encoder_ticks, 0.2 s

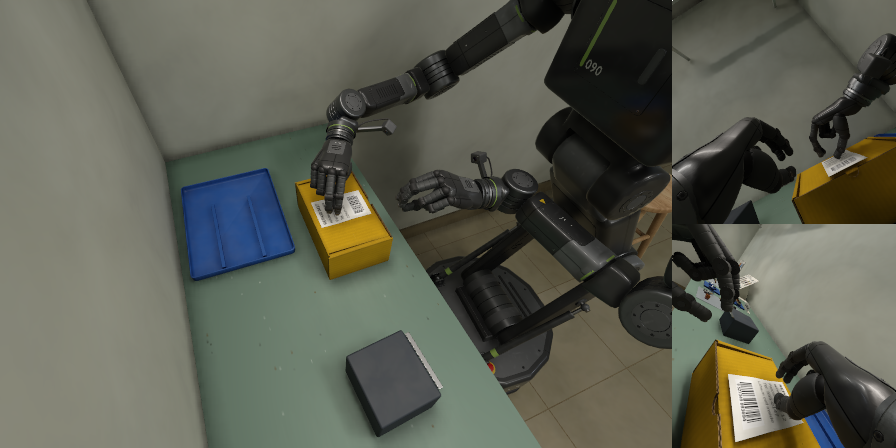R joints 32 27 -33 81 91 -46 -58, 537 -70 109, 25 48 -84, 38 75 54, 19, tips 11 29 124, 23 64 125, 6 64 125, -10 40 66, -22 39 60. L joints 16 21 -72 111 -74 -70 92, 409 -5 149, 86 -12 -49, -50 -3 -87, 14, tips 15 -32 125, 24 -61 125, 7 -61 125, -10 -40 66, -22 -39 60. Torso joints 378. Base. Camera 675 425 676, -17 -61 -77, -96 27 0
2413,2355,1673,2975,3083,1520,1385,19,11,29,124,23,64,125,6,64,125,-10,40,66,-22,39,60,2231,2282,1226,3313,1204,1256,3090,14,15,-32,125,24,-61,125,7,-61,125,-10,-40,66,-22,-39,60,378,0,0,2048

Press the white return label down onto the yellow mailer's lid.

2362,2386,1675,3043,3071,1535,1410,35,16,14,126,23,64,125,6,64,125,-10,40,66,-21,39,60,2212,2354,1237,3400,1213,1251,3076,14,15,-31,125,24,-61,125,7,-61,125,-10,-40,66,-21,-39,60,378,0,0,2048
